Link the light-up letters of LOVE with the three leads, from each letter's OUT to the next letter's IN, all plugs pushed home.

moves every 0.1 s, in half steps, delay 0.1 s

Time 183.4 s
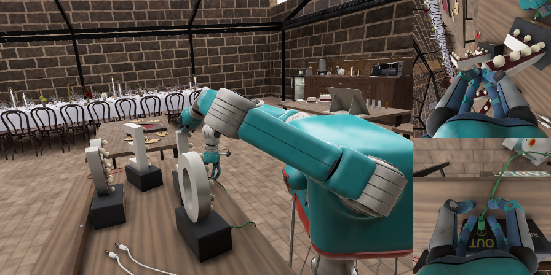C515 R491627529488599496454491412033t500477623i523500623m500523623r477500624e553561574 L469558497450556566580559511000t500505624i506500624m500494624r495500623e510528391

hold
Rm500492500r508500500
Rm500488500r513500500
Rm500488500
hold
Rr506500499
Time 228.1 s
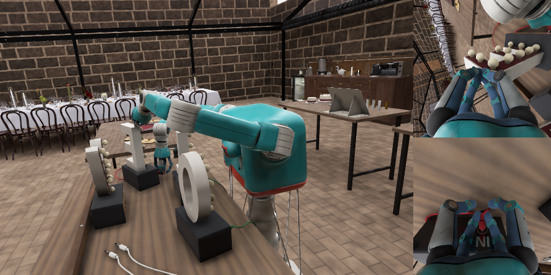C515 R429627556491599493492492401020t500477623i523500623m500510624r490500625e455564628 L412559538449556565579560510000t500506624i506500623m500494624r497500622e477537443

R487496488
R491494489
hold
hold
R492494497
hold
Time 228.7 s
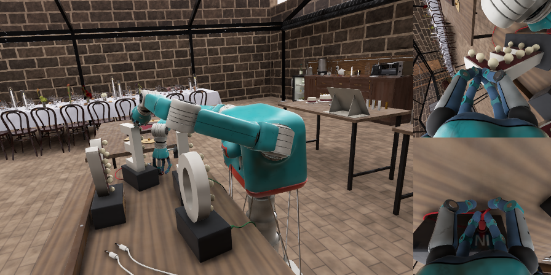C515 R428627555491599493492492401020t500477623i523500623m500510624r490500625e454564626 L411559537449556565579560510000t500506624i506500623m500494624r497500622e477537443

hold
R493496495
R492496494
R492494494
R490494495
hold
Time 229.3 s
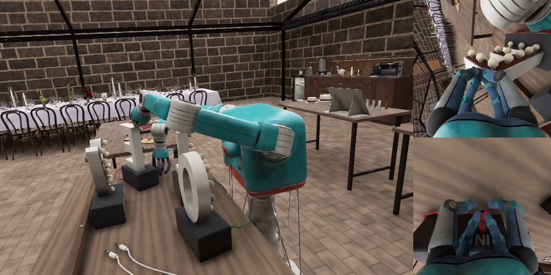C515 R427627554491599493492492401020t500477623i523500623m500510624r490500625e454564626 L411559537449556565579560511000t500506624i506500623m500494624r496500622e477537443

hold
hold
R493494492
hold
R492494494
R489494494
